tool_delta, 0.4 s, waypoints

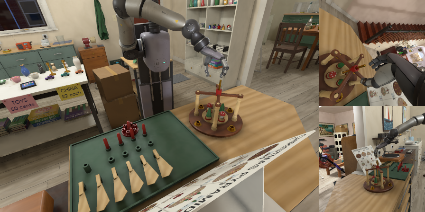R 213 243 597, 2 99 -12, 91 -7 -40, 41, tips 12 12 104, 18 66 105, 3 66 105, -11 67 102. Base. Camera 485, -4 54 84, 100 7 0

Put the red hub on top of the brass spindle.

R425407487500500500499t501501500i500500500m500500500r500500499 B500500500
